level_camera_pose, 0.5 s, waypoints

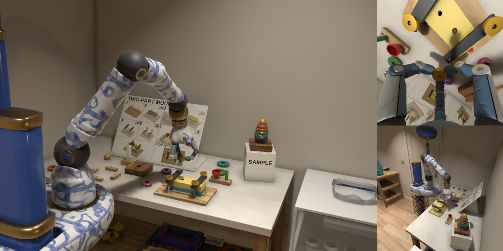R 0 606 1508, 10 99 8, -98 9 15, 22, tips 0 -20 132, 16 9 132, -16 9 133. Base. Camera 708, 1 29 96, 100 -4 0
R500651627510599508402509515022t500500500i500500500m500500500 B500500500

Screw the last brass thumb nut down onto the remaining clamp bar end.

R496656622500600500401500486007t500503498i495497497m506497496
